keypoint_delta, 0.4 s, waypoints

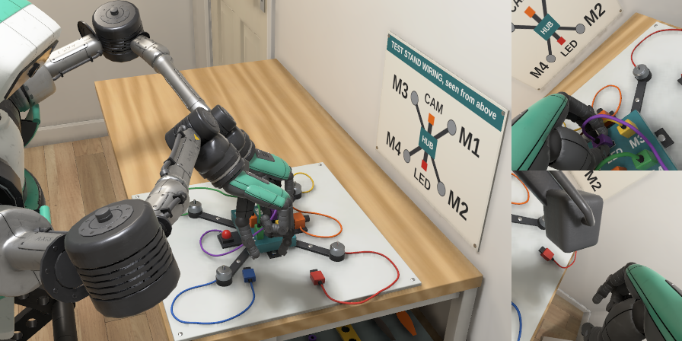R 18 638 818, 7 94 -35, 98 0 18, 16, tips 15 25 124, 15 69 125, 6 44 74, -10 40 66, -22 40 59. L 31 722 1050, 1 100 5, -95 3 -30, 8, tips 16 -35 124, 24 -58 125, 7 -58 126, -10 -43 56, -22 -42 51. Base. Camera 779, 0 52 86, 100 0 0

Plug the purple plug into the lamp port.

R500500500500501500500501500t498499500i499499500m500500500r500500500l501500499 L500507500507501502493501497t502482493i497508497m499510495r500500500l501501500 B499501500
